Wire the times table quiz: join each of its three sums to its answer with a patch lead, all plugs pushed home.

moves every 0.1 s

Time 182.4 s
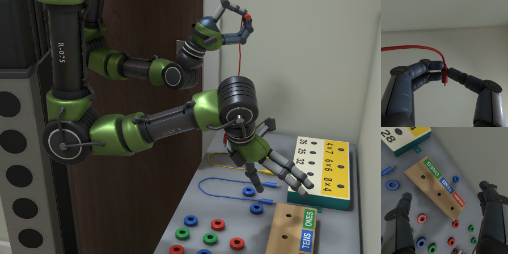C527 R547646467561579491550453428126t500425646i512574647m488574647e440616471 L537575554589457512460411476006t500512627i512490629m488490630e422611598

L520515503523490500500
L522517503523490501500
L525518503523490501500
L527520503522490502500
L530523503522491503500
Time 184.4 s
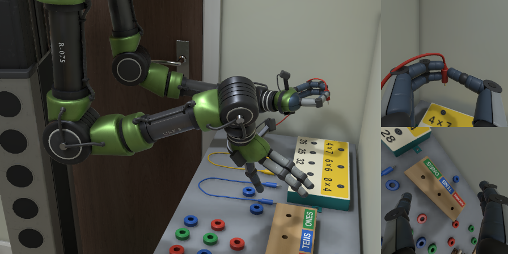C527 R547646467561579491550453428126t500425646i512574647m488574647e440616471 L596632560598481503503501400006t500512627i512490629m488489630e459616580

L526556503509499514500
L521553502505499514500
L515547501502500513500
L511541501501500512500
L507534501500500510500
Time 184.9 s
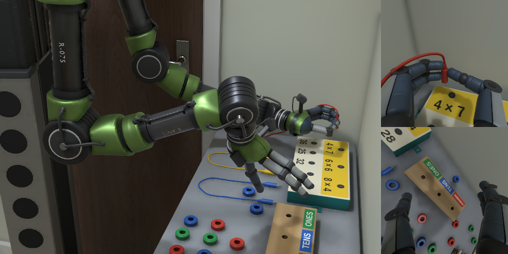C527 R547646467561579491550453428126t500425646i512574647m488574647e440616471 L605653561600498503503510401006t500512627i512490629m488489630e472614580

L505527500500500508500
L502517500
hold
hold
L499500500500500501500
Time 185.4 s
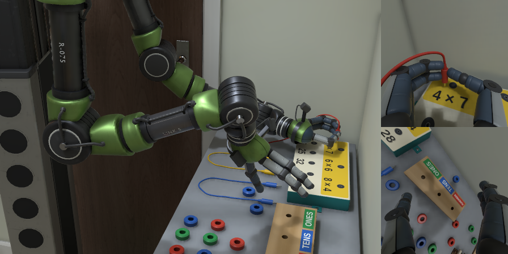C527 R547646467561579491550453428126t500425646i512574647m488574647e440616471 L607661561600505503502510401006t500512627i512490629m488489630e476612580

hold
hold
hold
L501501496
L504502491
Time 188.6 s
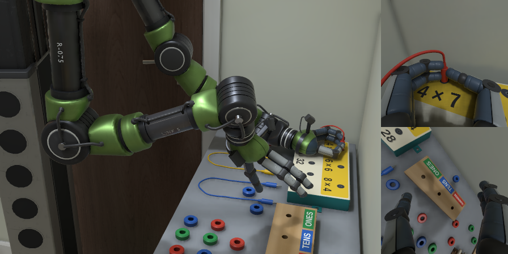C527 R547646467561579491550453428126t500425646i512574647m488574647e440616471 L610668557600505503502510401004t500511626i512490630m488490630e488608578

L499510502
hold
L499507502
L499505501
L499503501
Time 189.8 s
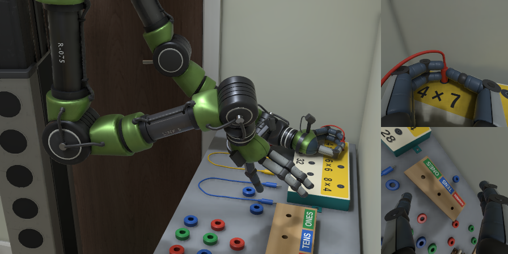C527 R547646467561579491550453428126t500425646i512574647m488574647e440616471 L610667557600506503502510401004t500511626i512490630m488489630e487608578

L496498501t500521509i500480507m500481506
L492497501t500526509i500476507m500479507
L485494500t500525507i500476505m500477505
L477493500t500512503i500487502m500487502
L468492499t500504500m500493500
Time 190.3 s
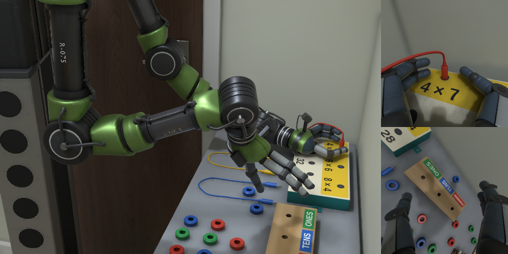C527 R548646467561579491550453428126t500425646i512574647m488574647e440616471 L606667557600506503502510401056t500538637i512465637m488465638e479611578

L462492499
L457492499
L455490499499499499500
L459486498496496500500
L466482497492492500500
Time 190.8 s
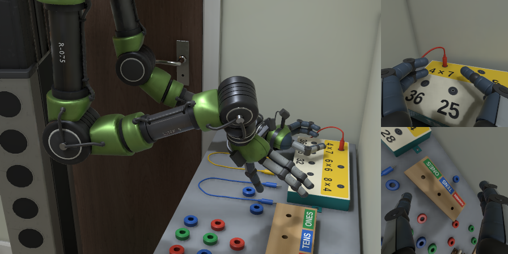C527 R547646467561579491550453428126t500425646i512574647m488574647e440616471 L590663556600507504504509400059t500538636i512463638m488463637e458616579

L474481496488487500500
L479483495486485500500
L483488495486485501500
L486491495487486501500
L488494496488487501500
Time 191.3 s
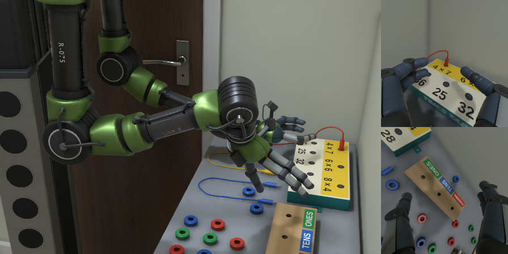C527 R547646467561579491550453428126t500425646i512574647m488574647e440616471 L581657555597510522523492403059t500538636i512463638m488463637e447616581

L490495496489489501500
L491496497490489501500
L491496497490490501500
L491496496490489501500
L491496496489488501500
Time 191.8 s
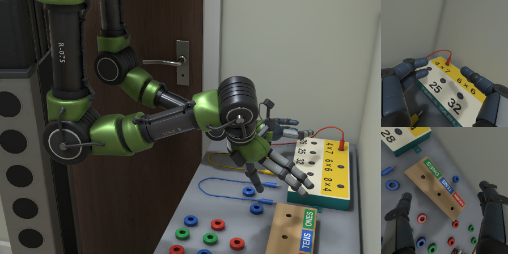C527 R547646467561579491550453428126t500425646i512574647m488574647e440616471 L578655553593515535537478410059t500538636i512463638m488463637e446616582

L490496495487487501500
L489496495485485502500
L488497494484483502500
L488497494483482502500
L488498494483481502500
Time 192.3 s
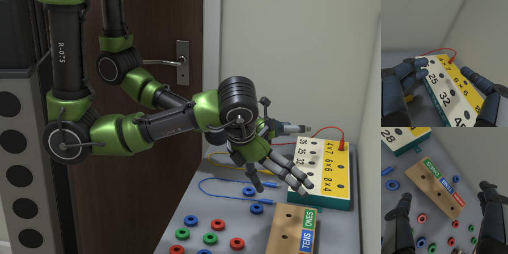C527 R547646467561579491550453428126t500425646i512574647m488574647e440616471 L573653551583526549555462426059t500538636i512463638m488463637e449617581

L488498494483481502500
L488499493483481503500
L489499493483482503500
L489499493483482502500
L490499494484483502500
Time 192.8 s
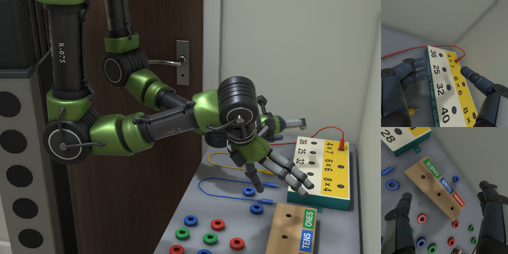C527 R547646467561579491550453428126t500425646i512574647m488574647e440616471 L569653549568542561573449454059t500538636i512463638m488463637e454616576

L492499495488487501500
hold
hold
hold
hold
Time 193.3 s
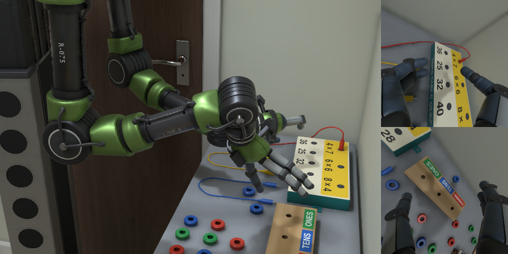C527 R547646467561579491550453428126t500425646i512574647m488574647e440616471 L567653548560549563577445468059t500538636i512463638m488463637e456616574

L497499499495494501500
L494499497489488501500
L492499494485484501500
L491500494483482502500
L490501494483482502500
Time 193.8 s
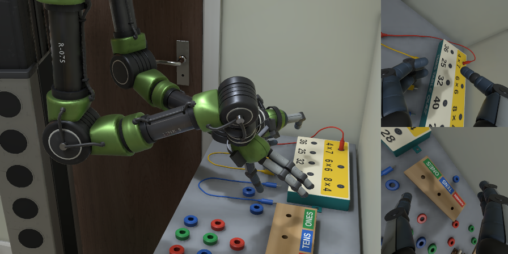C527 R547646467561579491550453427126t500425646i512574647m488574647e440616471 L564654546548560564582443491059t500538636i512463638m488463637e460615570

L490501494482482502500
L490501495483482502500
L491501495483481502500
L491502495483481502500
L492502495483481502500
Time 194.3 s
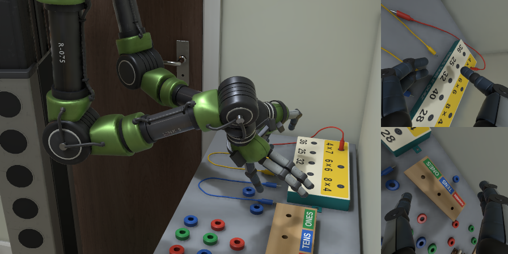C527 R547646467561579491550453427126t500425646i512574647m488574647e440616471 L560655544531576557581448527059t500538636i512463638m488463637e465614565

L492503495483482502500
L492503496482482502500
L492504496482482502500
L492504496483481502500
L492505496483481502500
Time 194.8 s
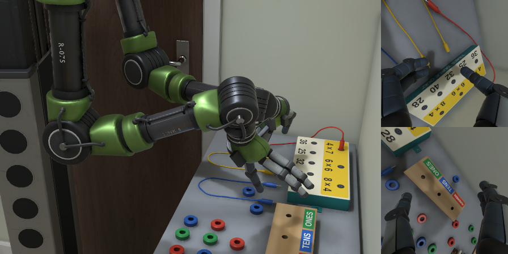C527 R547646467561579491550453427126t500425646i512574647m488574647e440616471 L557657541515589542571460558059t500538636i512463638m488463637e469613563

L492506497483481502500
L492507497483482502500
L493507497483482502500
L493508497483482502500
L494509498483482501500
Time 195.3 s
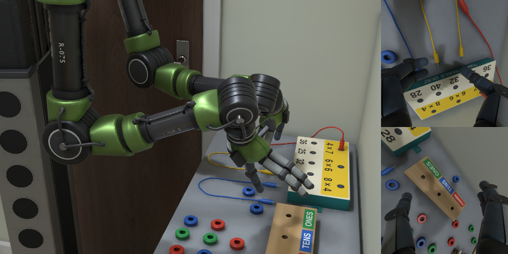C527 R547646467561579491550453427126t500425646i512574647m488574647e440616471 L554661539505597522553479582059t500538636i512463638m488463637e472612563

L494510499484483501500
L495510499486485501500
L496510499488487502500
L496509500489489501500
L497510500492492501500
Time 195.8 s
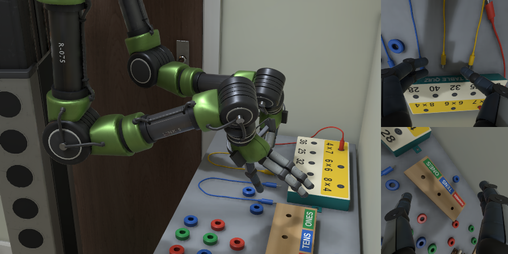C527 R547646467561579491550453427126t500425646i512574647m488574647e440616471 L552665538500600504535496593059t500538636i512463638m488463637e473612565

L498511501494494501500
L498508500
L499504500498498500500
L499501500
hold
hold
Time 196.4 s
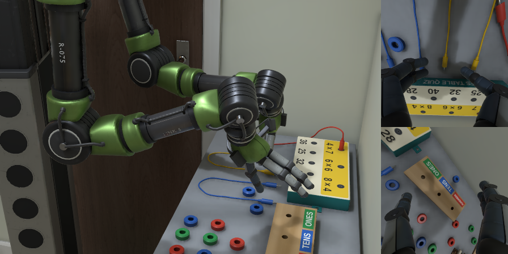C527 R547646467561579491550453427126t500425646i512574647m488574647e440616471 L552668538500600500531500595059t500538636i512463638m488463637e472612566

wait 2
L499503501t500491494i500508493m500509493
L499506501t500488494i500512493m500512493
L498509502500501500500t500489495i500511495m500511495
L498510502t500492498i500508498m500509498
L498510502t500495499i500506499
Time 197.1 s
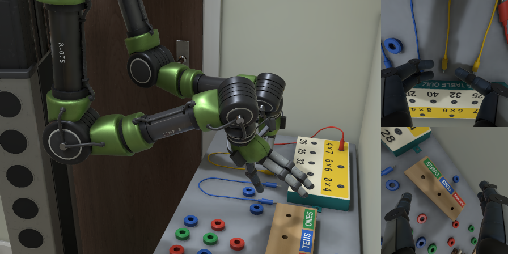C527 R547646467561579491550453427126t500425646i512574647m488574647e440616471 L551670538500600500532500595034t500526630i512475631m488475631e472612566

L498510501t500494497i500504498m500503498
L499510501t500498500i500502500m500501500
L498511501
L498513501
L499516501
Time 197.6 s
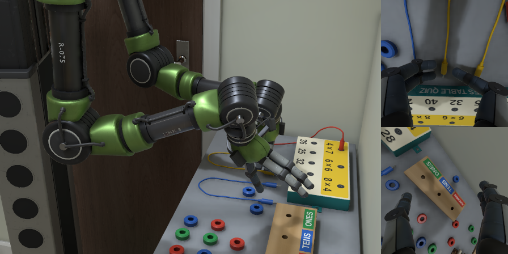C527 R547646467561579491550453427126t500425646i512574647m488574647e440616471 L551675539500600500532500595027t500522630i512479631m488478631e472613566

L499517500
L499516500
L499512500
L499508501
L499505501
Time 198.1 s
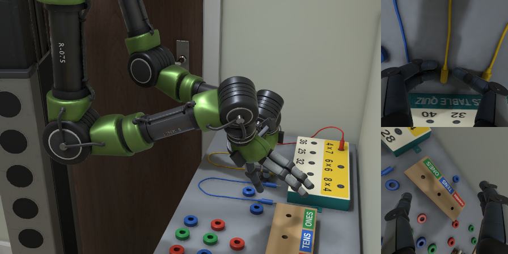C527 R547646467561579491550453427126t500425646i512574647m488574647e440616471 L551681538500600500532500595027t500522630i512479631m488478631e472612566

hold
hold
hold
Lt500496501i500505500m500505500
hold
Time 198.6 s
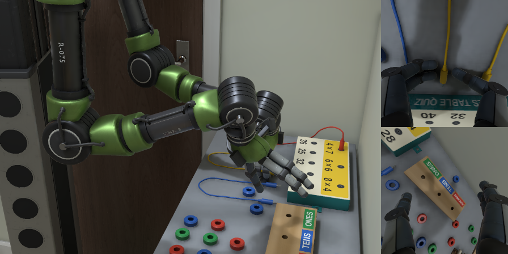C527 R547646467561579491550453428126t500425646i512574647m488574647e440616471 L551682539500600500532500595023t500520629i512481631m488480631e472612566

Lt500496501i500505500m500505500
Lt500495500i500505500m500505500
Lt500495500i500505500m500505500
Lt500495500i500505500m500505500
Lt500496501i500505500m500505500
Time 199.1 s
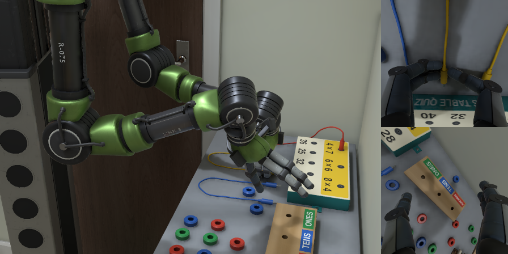C527 R547646467561579491550453428126t500425646i512574647m488574647e440616471 L551682539500600500532500595009t500513629i512488631m488487631e472612566

L499501500t500501501i500505500m500501500
Lt500501501i500501500
Lt500496498i500503498m500504498
Lt500492496i500506496m500507496
Lt500489494i500508495m500509495
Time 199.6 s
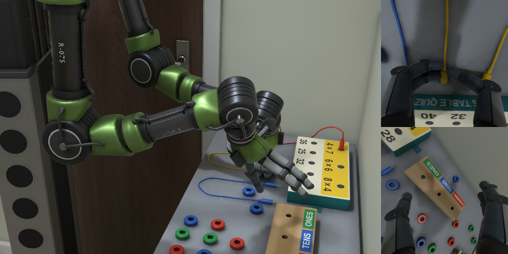C527 R547646467561579491550453427126t500425646i512574647m488574647e440616471 L551682539500600500532500595006t500512628i512490630m488488630e473612566

hold
Lt500491495i500507496m500508496
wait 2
L498491500499501497500
L497482500497501494500
L496470500494501490500
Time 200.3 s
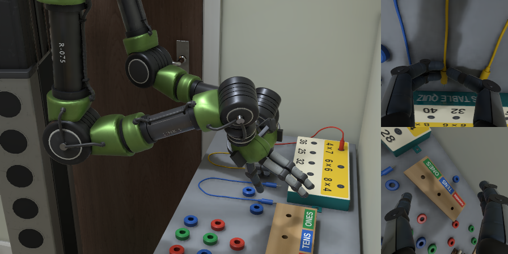C527 R548646467561579491550453427126t500425646i512574647m488574647e440616471 L551679538504600498533501594005t500511628i512491630m488489630e471613567

L495461501492500487500
L493452501492501484500
L492445500493503481500
L491443499496505479500
L491443498499506477500
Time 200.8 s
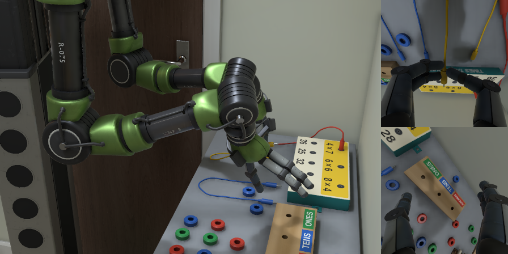C527 R547646467561579491550453428126t500425646i512574647m488574647e440616471 L549658538528595488537501593005t500511628i512491630m488489630e457616575

L490445497502507476500
L489445497503507476500
L488445497504507476500
L488444497504507476500
L487445496505508476500
